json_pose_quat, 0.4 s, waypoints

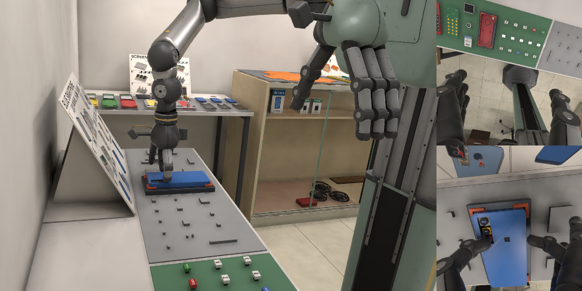R 461 -318 893, -1 0 -100, -17 -99 0, 52, tips 0 -36 131, 23 94 136, 0 33 133, -23 88 141. L 408 197 1190, 0 0 -100, 0 -100 0, 126, tips 0 76 145, 23 -74 147, 0 -74 147, -23 -74 147. Base. Camera 769 556 1282, -45 -84 -30, -89 44 9
{"right": {"position": [0.461, -0.318, 0.893], "rotation": [0.001, 0.996, -0.085, -0.006], "gripper": 0.052, "thumb": [0.000, -0.036, 0.131], "index": [0.023, 0.094, 0.136], "middle": [0.000, 0.033, 0.133], "ring": [-0.023, 0.088, 0.141]}, "left": {"position": [0.408, 0.197, 1.190], "rotation": [0.001, -1.000, 0.000, 0.001], "gripper": 0.126, "thumb": [0.000, 0.076, 0.145], "index": [0.023, -0.074, 0.147], "middle": [0.000, -0.074, 0.147], "ring": [-0.023, -0.074, 0.147]}, "base": [0.000, 0.000, 0.000]}

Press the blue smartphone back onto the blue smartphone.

{"right": {"position": [0.461, -0.318, 0.903], "rotation": [0.002, 0.996, -0.085, -0.006], "gripper": 0.051, "thumb": [0.000, -0.036, 0.132], "index": [0.023, 0.101, 0.131], "middle": [0.000, 0.034, 0.133], "ring": [-0.023, 0.097, 0.133]}, "left": {"position": [0.408, 0.197, 1.191]}}
